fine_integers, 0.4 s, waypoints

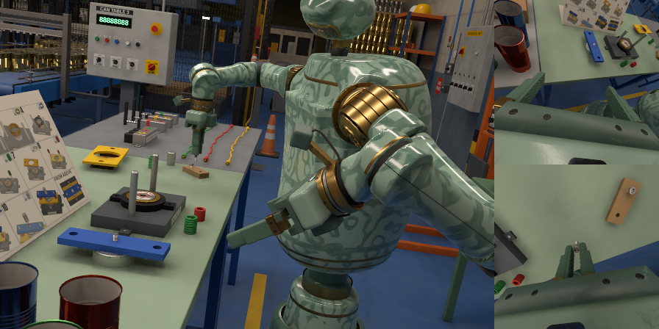R 332 -345 113, 0 -1 -100, -45 -89 1, 12. L 309 462 215, 59 -55 -59, -60 -79 14, 110. Base. Camera 466 1118 470, -19 -95 -25, -98 16 13
33238,-34492,11295,30463,-7285,15,1199,30940,46164,21505,23872,-7140,11278,11000,0,0,0

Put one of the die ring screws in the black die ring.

35909,-24811,12192,31419,-605,15,0,30919,46160,21516,23863,-7142,11284,11000,5,14,-3
